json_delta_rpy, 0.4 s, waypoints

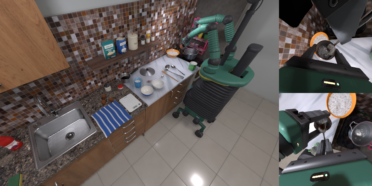R 533 -106 507, 6 4 -100, 50 -86 0, 7. L 599 -73 460, 47 -44 -77, -82 10 -56, 72. Base. Camera -247 1423 1218, 53 -43 -73, -65 -76 -2

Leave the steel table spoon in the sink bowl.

{"right": {"position": {"x": -13.9, "y": -6.6, "z": -36.2}, "rotation": {"roll": 13.0, "pitch": -20.8, "yaw": -2.4}, "grip": 0.00}, "left": {"position": {"x": -1.6, "y": -1.3, "z": -2.1}, "rotation": {"roll": 13.1, "pitch": -21.1, "yaw": -2.2}, "grip": 0.57}, "base": {"forward": 0.0, "left": -0.5, "turn_left": 0.0}}
